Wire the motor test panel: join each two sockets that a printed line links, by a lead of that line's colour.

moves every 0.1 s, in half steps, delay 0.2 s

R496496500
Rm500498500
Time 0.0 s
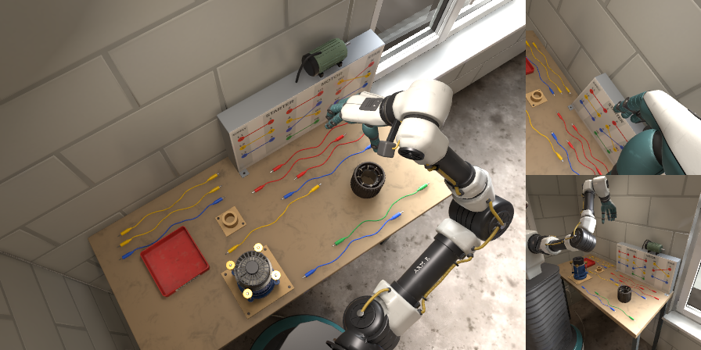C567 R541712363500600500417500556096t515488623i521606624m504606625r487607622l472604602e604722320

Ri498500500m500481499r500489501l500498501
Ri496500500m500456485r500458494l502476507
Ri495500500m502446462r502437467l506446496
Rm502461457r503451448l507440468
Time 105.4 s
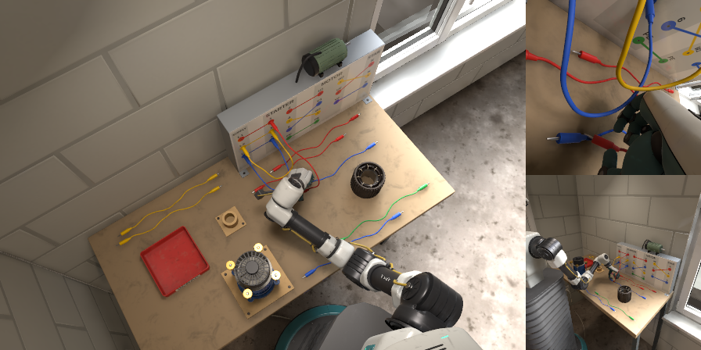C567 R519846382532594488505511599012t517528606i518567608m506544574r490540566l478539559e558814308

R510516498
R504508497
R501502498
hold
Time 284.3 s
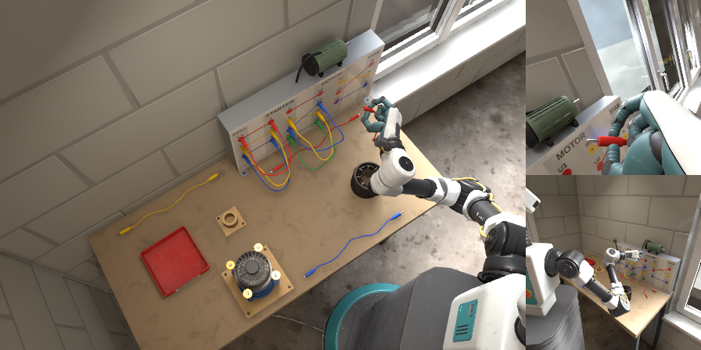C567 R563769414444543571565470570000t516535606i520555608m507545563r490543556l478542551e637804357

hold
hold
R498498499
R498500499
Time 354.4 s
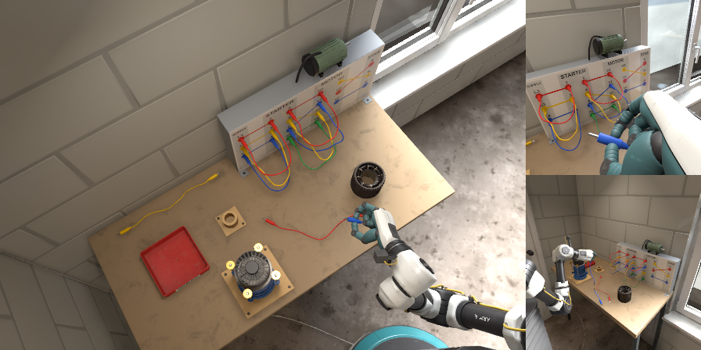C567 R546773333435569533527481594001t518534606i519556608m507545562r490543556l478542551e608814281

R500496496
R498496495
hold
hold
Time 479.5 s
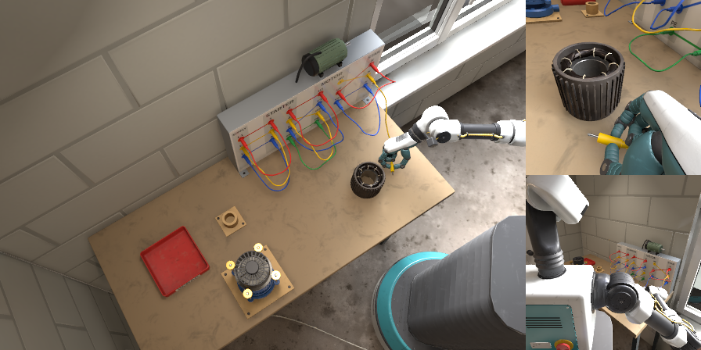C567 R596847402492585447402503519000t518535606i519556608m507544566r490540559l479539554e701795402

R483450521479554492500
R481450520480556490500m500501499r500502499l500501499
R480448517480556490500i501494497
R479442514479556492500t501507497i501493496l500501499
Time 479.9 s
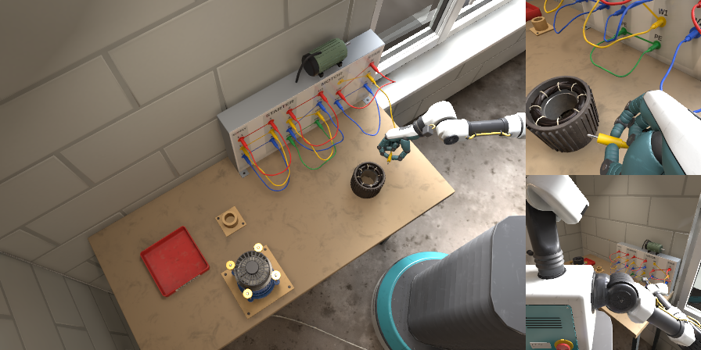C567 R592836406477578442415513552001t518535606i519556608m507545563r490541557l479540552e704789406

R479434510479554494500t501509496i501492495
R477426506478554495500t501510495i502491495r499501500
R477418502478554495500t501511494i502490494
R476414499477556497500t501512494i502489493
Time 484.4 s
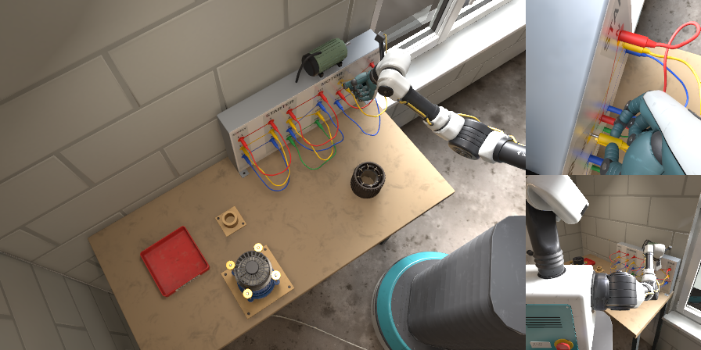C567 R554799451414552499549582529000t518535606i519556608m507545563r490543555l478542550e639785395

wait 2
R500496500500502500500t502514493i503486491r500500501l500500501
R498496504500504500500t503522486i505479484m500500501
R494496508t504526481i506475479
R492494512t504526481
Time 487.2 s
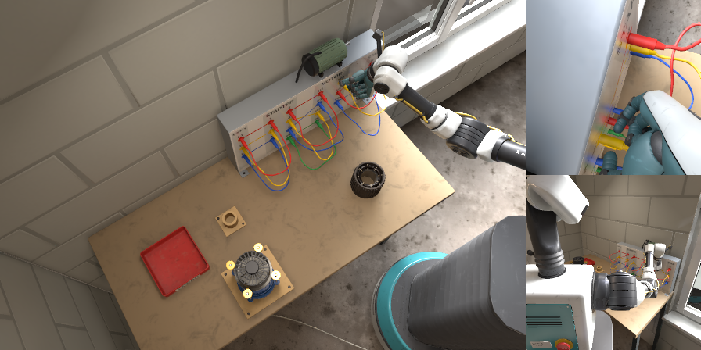C567 R552799454414552501550582528014t516526607i517566608m507543569r490541561l478540555e637783395

R507492495r500500502
R516490490t500501500
R530484486l501500501
R541478480
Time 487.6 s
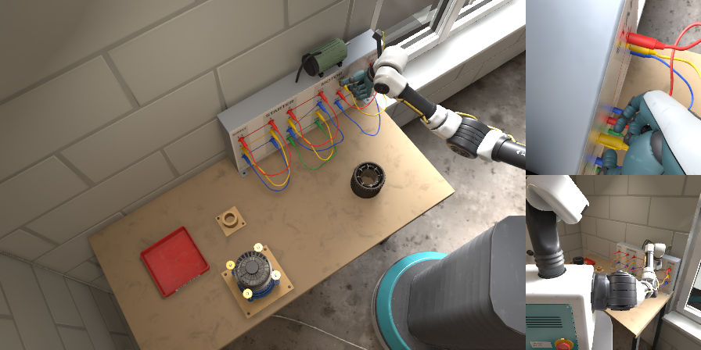C567 R552799453414552501550582528012t517528607i517566608m506543574r490541565l478539559e637783395

R549470473502498501500
R555464463504496502500r500499501
R555456449504490504500
R550450436506484505500
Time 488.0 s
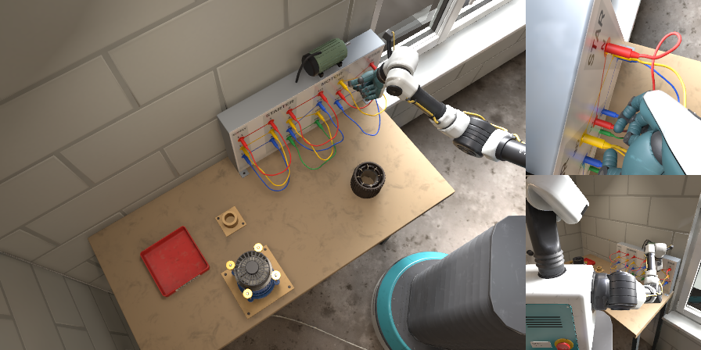C567 R560796450414551501549582529011t517528607i517566608m507543574r490541566l479539560e645787398

R548452419504476504500
R544458404503466504500
R542470389497458501500
R540480381493452496500
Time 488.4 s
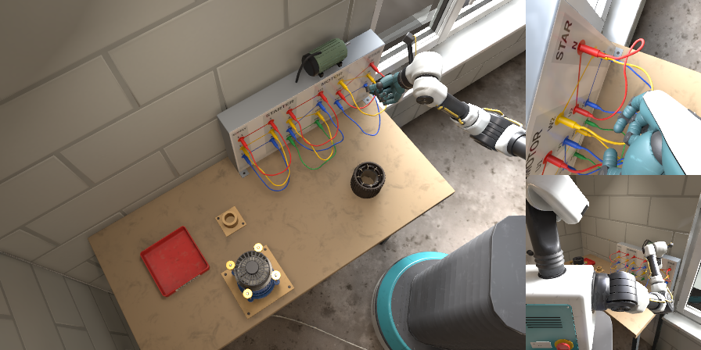C567 R570787438413549495544582537011t517529607i517566608m507543574r490540566l479539560e660790404

R539486378491450496500
R535486381489450495500
R532488388490452493500
R527490402492456494500
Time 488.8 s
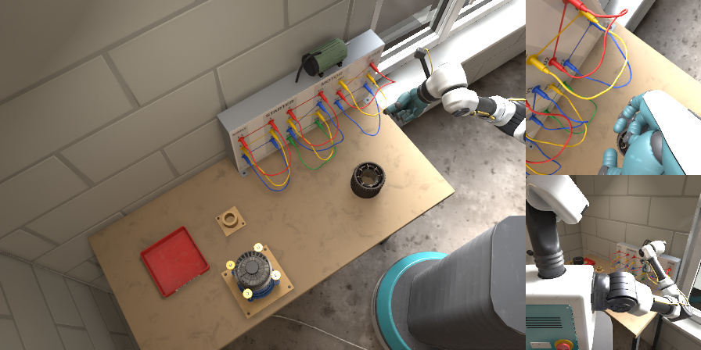C567 R579783414419549468532583546011t517529607i517566608m507543574r490540566l479539560e676783412

R519492427495468497500
R511492452496478498500
R504494475
hold
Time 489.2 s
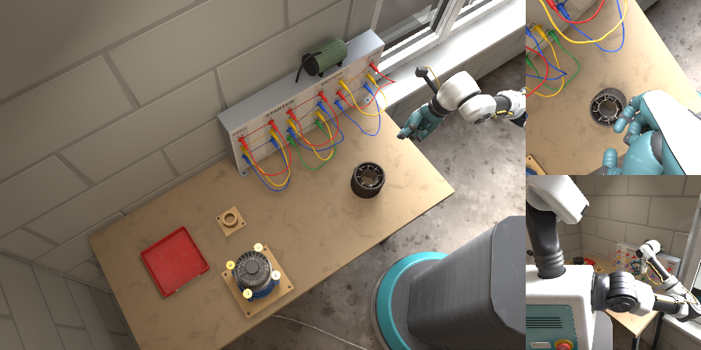C567 R586781394434550444521584550011t517529607i517566608m507543574r490540566l479539560e681778416

hold
hold
hold
hold
R496498496
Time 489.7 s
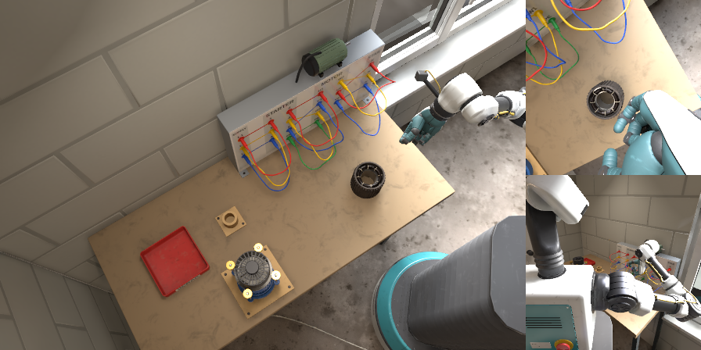C567 R587781391436549441519585550011t517529607i517566608m507543574r490540566l479539560e680778415

hold
hold
hold
hold
hold
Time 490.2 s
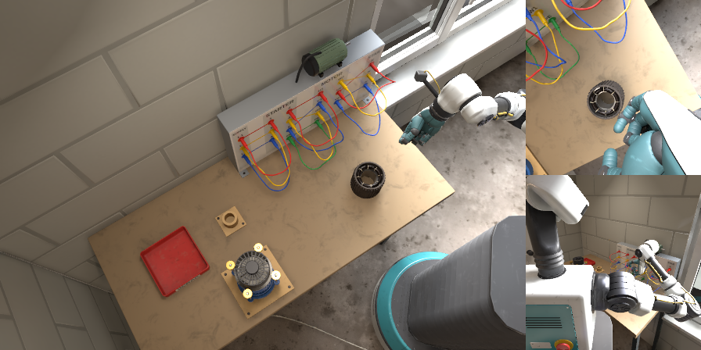C567 R586781391437549441519585550011t517529607i517566608m507543574r490540566l479539560e679779415

hold
hold
hold
hold
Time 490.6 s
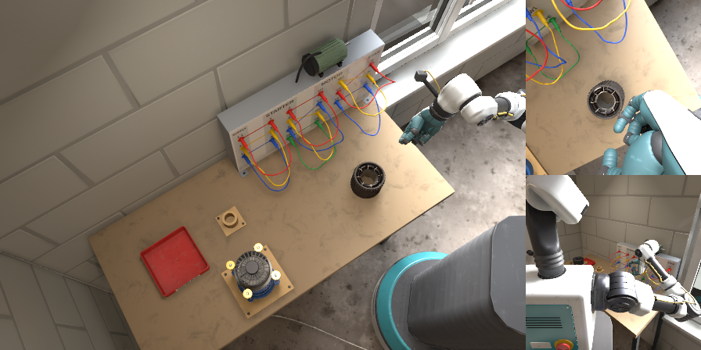C567 R586781391436549441519585550011t517529607i517566608m507543574r490540566l479539560e679779415

hold
hold
hold
hold
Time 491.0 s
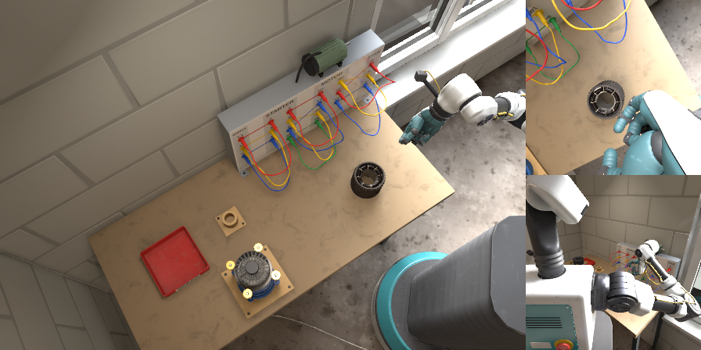C567 R586781391436549441519585550011t517529607i517566608m507543574r490540566l479539560e679779415

done
